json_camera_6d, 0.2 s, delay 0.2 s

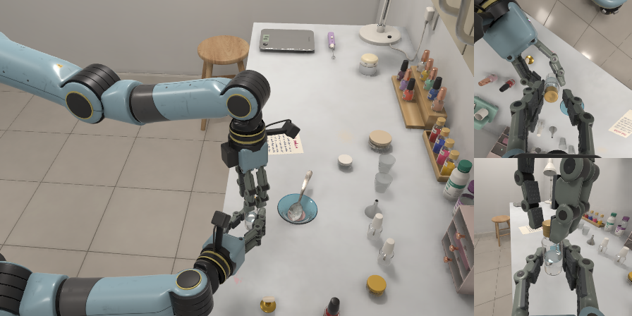R 34 118 888, 48 -48 74, 88 24 -41, 25. L 25 79 852, 4 80 60, -42 -53 73, 33. Camera 856, -2 -74 -68
{"right": {"position": [0.034, 0.118, 0.888], "rotation": [-0.020, -0.844, -0.536, 0.878, 0.241, -0.413], "gripper": 0.025}, "left": {"position": [0.025, 0.079, 0.852], "rotation": [-0.905, 0.287, -0.315, -0.424, -0.531, 0.734], "gripper": 0.033}}

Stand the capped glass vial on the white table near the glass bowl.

{"right": {"position": [0.034, 0.118, 0.888], "rotation": [-0.022, -0.843, -0.537, 0.878, 0.241, -0.414], "gripper": 0.000}, "left": {"position": [0.024, 0.079, 0.851], "rotation": [-0.992, 0.104, -0.066, -0.115, -0.601, 0.791], "gripper": 0.000}}
